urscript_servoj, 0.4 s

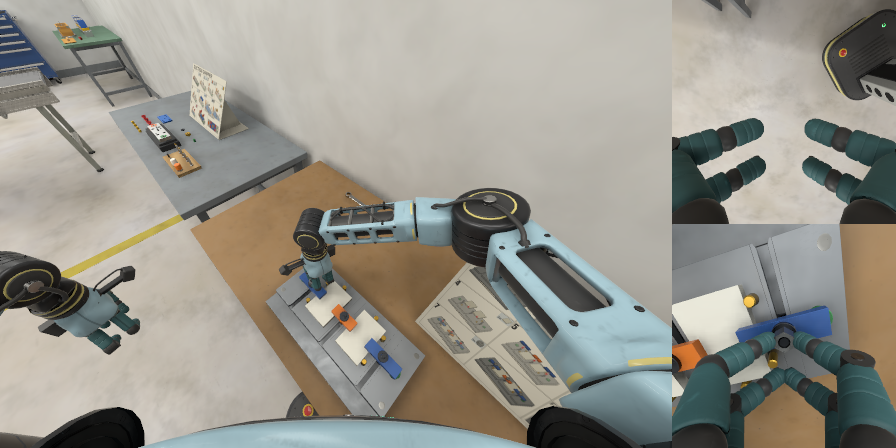R joints 81 3 -108 80 84 -70 50, 424 52 82, 0 0 -100, 87 49 0, 11, tips 19 -13 130, 19 14 130, -19 6 127, -19 -5 127. L joints 82 115 -100 129 -99 74 -110, 273 450 161, 0 1 -100, -58 -82 -1, 29, tips 19 23 109, 19 -23 109, -19 -23 109, -19 23 109. Torso joints 822. Base. Head 0 50. Camera 131 3 668, 64 0 -76, 0 -100 0
servoj([1.4149, 0.0583, -1.8865, 1.3939, 1.4683, -1.2200, 0.8693]) # right
rq_move(230) # right
set_thumb([0.019, -0.013, 0.130]) # right
set_index([0.019, 0.014, 0.130]) # right
set_middle([-0.019, 0.006, 0.127]) # right
set_ring([-0.019, -0.005, 0.127]) # right
servoj([1.4354, 2.0032, -1.7474, 2.2539, -1.7270, 1.3002, -1.9174]) # left
rq_move(189) # left
set_thumb([0.019, 0.023, 0.109]) # left
set_index([0.019, -0.023, 0.109]) # left
set_middle([-0.019, -0.023, 0.109]) # left
set_ring([-0.019, 0.023, 0.109]) # left
set_torso([0.822])
set_base([0.000, 0.000, 0.0000])
set_head([-0.0015, 0.8681])

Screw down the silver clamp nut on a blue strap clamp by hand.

servoj([1.3946, 0.0770, -1.8689, 1.4731, 1.4142, -1.2448, 2.0182]) # right
rq_move(255) # right
set_thumb([0.019, 0.001, 0.123]) # right
set_index([0.019, -0.009, 0.118]) # right
set_middle([-0.019, -0.007, 0.120]) # right
set_ring([-0.019, 0.008, 0.120]) # right
servoj([1.4350, 2.0030, -1.7485, 2.2535, -1.7280, 1.2987, -1.9173]) # left
rq_move(188) # left
set_ring([-0.019, 0.024, 0.108]) # left
set_base([0.000, 0.000, 0.0003])
set_head([-0.0005, 0.8684])
